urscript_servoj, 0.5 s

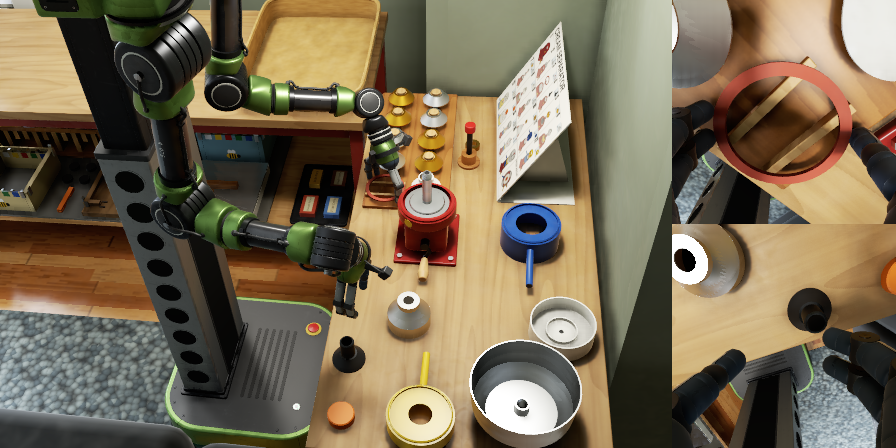R joints 19 -14 116 41 -102 94, 383 -247 912, 0 0 -100, -25 -97 0, 57, tips 0 -38 145, 12 36 146, -12 36 146. L joints 15 -17 95 39 -65 102, 383 233 774, -2 1 -100, 64 -76 -2, 100, tips 0 58 146, 12 -59 147, -12 -59 147. Torso joints 735. Base. Camera 614 -1252 2190, -17 68 -72, 98 16 -9
servoj([0.3391, -0.2503, 2.0314, 0.7183, -1.7773, 1.6374]) # right
rq_move(140) # right
set_thumb([0.000, -0.038, 0.145]) # right
set_index([0.012, 0.036, 0.146]) # right
set_middle([-0.012, 0.036, 0.146]) # right
servoj([0.2557, -0.2952, 1.6646, 0.6856, -1.1302, 1.7871]) # left
rq_move(53) # left
set_thumb([0.000, 0.058, 0.146]) # left
set_index([0.012, -0.059, 0.147]) # left
set_middle([-0.012, -0.059, 0.147]) # left
set_torso([0.735])
set_base([0.000, 0.000, 0.0000])

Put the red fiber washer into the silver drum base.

rq_move(139) # right
set_index([0.012, 0.037, 0.146]) # right
set_middle([-0.012, 0.037, 0.146]) # right
servoj([0.2532, -0.3142, 1.7480, 0.6651, -1.1747, 1.8411]) # left
rq_move(91) # left
set_thumb([0.000, 0.047, 0.147]) # left
set_index([0.012, -0.052, 0.148]) # left
set_middle([-0.012, -0.052, 0.148]) # left
